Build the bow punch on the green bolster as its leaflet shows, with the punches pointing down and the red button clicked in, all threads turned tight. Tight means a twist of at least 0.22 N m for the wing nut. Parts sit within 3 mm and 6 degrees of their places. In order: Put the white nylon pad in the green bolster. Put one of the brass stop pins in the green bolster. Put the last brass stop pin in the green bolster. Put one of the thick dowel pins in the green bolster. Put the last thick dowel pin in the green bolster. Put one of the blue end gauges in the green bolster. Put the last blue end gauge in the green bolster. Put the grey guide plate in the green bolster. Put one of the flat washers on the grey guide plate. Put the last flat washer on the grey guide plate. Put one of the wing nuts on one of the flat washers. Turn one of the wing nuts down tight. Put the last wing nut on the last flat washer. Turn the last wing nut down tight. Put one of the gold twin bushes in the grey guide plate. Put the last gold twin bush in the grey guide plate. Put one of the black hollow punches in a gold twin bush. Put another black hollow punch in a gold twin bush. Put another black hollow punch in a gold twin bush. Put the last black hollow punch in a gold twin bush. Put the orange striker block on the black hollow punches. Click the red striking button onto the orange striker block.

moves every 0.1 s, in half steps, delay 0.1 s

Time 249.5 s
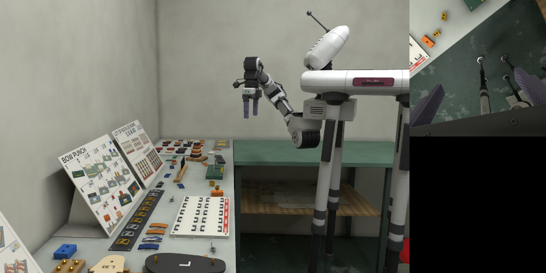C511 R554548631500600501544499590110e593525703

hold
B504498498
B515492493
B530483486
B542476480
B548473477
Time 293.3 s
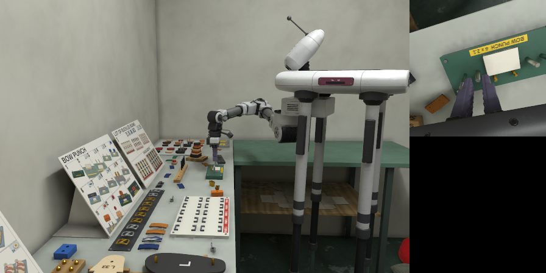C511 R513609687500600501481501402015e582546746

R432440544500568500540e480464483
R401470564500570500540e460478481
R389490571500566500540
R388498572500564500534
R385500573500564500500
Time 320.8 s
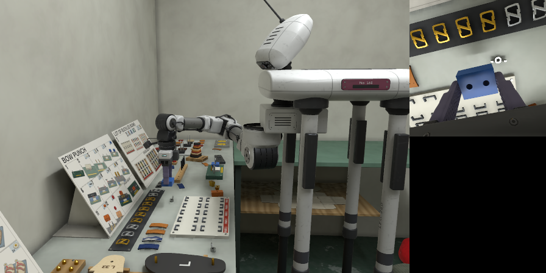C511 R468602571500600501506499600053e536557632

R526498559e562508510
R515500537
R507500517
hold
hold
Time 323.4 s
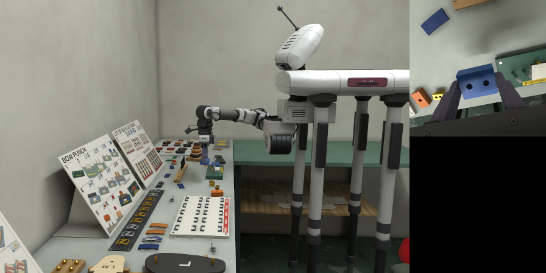C511 R503602643500600501507499600053e577558696

B486467499
B488470499
B489474499
B491479499
B493484499
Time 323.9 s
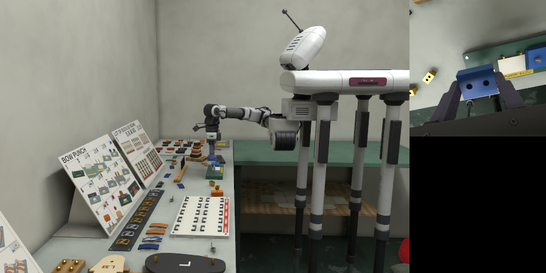C511 R511602659500600500507500600053e584558711

B495489500
B497493500
hold
hold
hold
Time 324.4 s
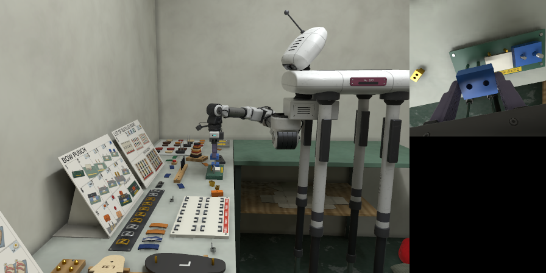C511 R513602663500600501507499600053e586558714

R500508487
R500518478
R500526482
R499526493
R501516498
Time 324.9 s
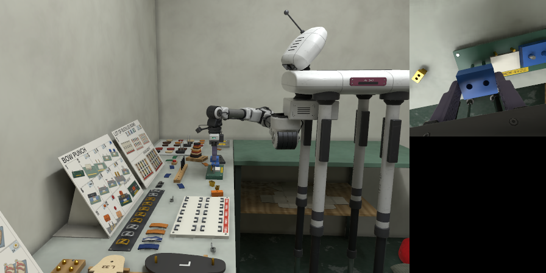C511 R513605660500600501507499600053e584559714

hold
hold
hold
R498502504
R496502507
R496506507
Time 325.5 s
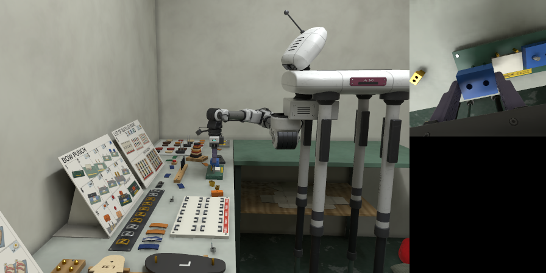C511 R513608660500600501507499600053e584561714

R498508504
R500510500
R501510498
R500512500
R500512500
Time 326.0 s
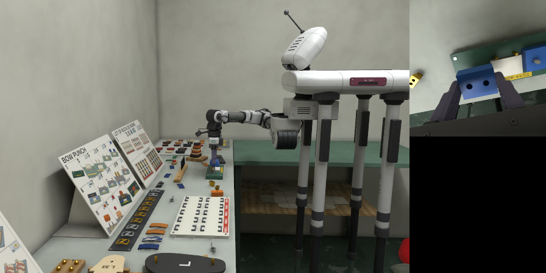C511 R513610661500600501507499600053e584562714

R500512500
R500510500
R500510500
R500512500
R500512500
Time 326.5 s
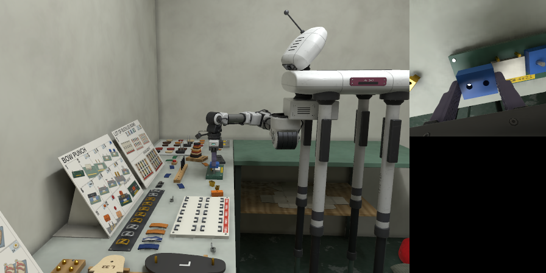C511 R512612661500600501507499600053e584563715

R499510502
R499510502
R500512500
R500512500
R500512500
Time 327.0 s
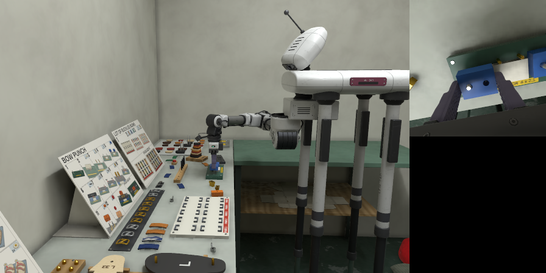C511 R512616661500600501507499600053e584565715

R500510500
R500510500
R500510500
R500512500
R500512500
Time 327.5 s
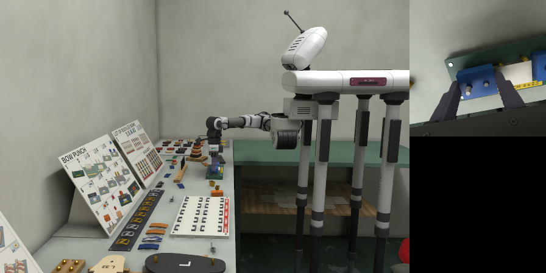C511 R512619661500600501507499600053e584566715

R500512500
R500508500
hold
hold
R500502500500500500510
R500502500500500500509
